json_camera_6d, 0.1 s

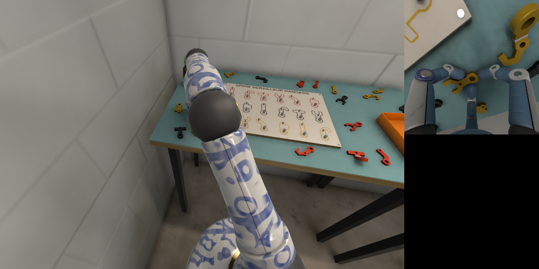R -17 -68 770, 0 67 74, -97 19 -17, 29, tips 0 -23 132, 19 11 133, -19 11 133. Base. Camera 1510, 0 -67 -74
{"arm": {"position": [-0.017, -0.068, 0.770], "rotation": [0.259, 0.718, -0.646, -0.966, 0.192, -0.174], "gripper": 0.029, "thumb": [0.000, -0.023, 0.132], "index": [0.019, 0.011, 0.133], "middle": [-0.019, 0.011, 0.133]}, "base": [0.000, 0.000, 0.000]}

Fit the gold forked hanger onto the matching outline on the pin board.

{"arm": {"position": [-0.017, -0.063, 0.775], "rotation": [0.259, 0.718, -0.646, -0.966, 0.192, -0.174], "gripper": 0.029, "thumb": [0.000, -0.022, 0.133], "index": [0.019, 0.011, 0.133], "middle": [-0.019, 0.011, 0.133]}, "base": [0.000, 0.000, 0.000]}
